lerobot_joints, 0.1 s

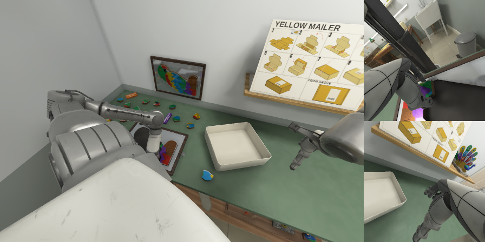R joints 79 41 -64 113 -127 93 -97, 561 -24 305, 0 0 -100, 100 0 0, 104, tips 9 -10 133, 25 112 135, 7 113 135, -11 113 131. L joints -21 75 -16 126 94 -80 -110, 216 442 39, 0 0 -100, 71 70 0, 27, tips 13 -19 134, 16 -77 136, 7 -48 68, -11 -47 60. Torso joints 821. Base. Head 50 47. Camera 105 63 719, 44 52 -73, 77 -64 0
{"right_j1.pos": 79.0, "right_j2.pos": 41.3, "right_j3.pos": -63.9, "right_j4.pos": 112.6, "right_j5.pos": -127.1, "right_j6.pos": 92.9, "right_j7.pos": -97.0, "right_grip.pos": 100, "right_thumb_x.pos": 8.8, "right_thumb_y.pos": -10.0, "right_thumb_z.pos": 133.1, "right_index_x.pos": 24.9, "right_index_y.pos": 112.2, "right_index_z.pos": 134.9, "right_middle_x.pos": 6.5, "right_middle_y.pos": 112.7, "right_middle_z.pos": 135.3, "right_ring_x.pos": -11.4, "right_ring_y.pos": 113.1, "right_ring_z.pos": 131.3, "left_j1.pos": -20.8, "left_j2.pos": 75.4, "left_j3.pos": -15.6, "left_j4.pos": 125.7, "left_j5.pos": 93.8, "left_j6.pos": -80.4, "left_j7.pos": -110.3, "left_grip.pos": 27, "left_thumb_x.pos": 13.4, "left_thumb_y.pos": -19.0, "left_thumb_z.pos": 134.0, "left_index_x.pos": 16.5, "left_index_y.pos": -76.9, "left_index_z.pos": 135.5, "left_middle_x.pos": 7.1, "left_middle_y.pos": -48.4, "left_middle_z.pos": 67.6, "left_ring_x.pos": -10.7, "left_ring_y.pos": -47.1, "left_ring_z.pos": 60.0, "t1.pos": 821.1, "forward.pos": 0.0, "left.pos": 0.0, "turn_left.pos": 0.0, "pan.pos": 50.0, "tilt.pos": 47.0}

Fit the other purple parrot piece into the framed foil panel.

{"right_j1.pos": 79.0, "right_j2.pos": 41.3, "right_j3.pos": -63.9, "right_j4.pos": 112.6, "right_j5.pos": -127.1, "right_j6.pos": 92.9, "right_j7.pos": -97.0, "right_grip.pos": 100, "right_thumb_x.pos": 8.8, "right_thumb_y.pos": -9.9, "right_thumb_z.pos": 133.1, "right_index_x.pos": 24.9, "right_index_y.pos": 112.2, "right_index_z.pos": 134.9, "right_middle_x.pos": 6.5, "right_middle_y.pos": 112.7, "right_middle_z.pos": 135.4, "right_ring_x.pos": -11.4, "right_ring_y.pos": 113.0, "right_ring_z.pos": 131.4, "left_j1.pos": -19.9, "left_j2.pos": 74.3, "left_j3.pos": -16.9, "left_j4.pos": 125.4, "left_j5.pos": 92.6, "left_j6.pos": -80.6, "left_j7.pos": -109.7, "left_grip.pos": 12, "left_thumb_x.pos": 14.4, "left_thumb_y.pos": -28.2, "left_thumb_z.pos": 132.2, "left_index_x.pos": 17.9, "left_index_y.pos": -67.0, "left_index_z.pos": 133.5, "left_middle_x.pos": 7.1, "left_middle_y.pos": -48.4, "left_middle_z.pos": 67.6, "left_ring_x.pos": -10.7, "left_ring_y.pos": -47.2, "left_ring_z.pos": 60.1, "t1.pos": 821.1, "forward.pos": -0.1, "left.pos": 0.0, "turn_left.pos": 0.0, "pan.pos": 49.9, "tilt.pos": 47.0}
